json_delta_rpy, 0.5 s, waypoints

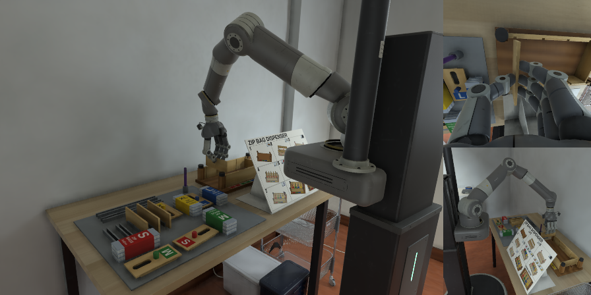R 647 81 143, 3 -16 -99, 16 -97 16, 0, tips 0 -14 175, 30 9 177, 0 10 177, -30 10 178. Base. Camera -404 749 493, 81 -54 -24, -55 -84 2

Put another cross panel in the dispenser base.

{"arm": {"position": {"x": 6.2, "y": -0.1, "z": -9.8}, "rotation": {"roll": -0.2, "pitch": 0.1, "yaw": 0.1}, "thumb": {"thumb_x": 0.0, "thumb_y": 20.7, "thumb_z": -10.0}, "index": {"index_x": 0.0, "index_y": -11.8, "index_z": -5.5}, "middle": {"middle_x": 0.0, "middle_y": -9.5, "middle_z": -4.0}, "ring": {"ring_x": 0.0, "ring_y": -11.0, "ring_z": -4.9}}, "base": {"forward": -0.1, "left": 0.0, "turn_left": 0.0}}
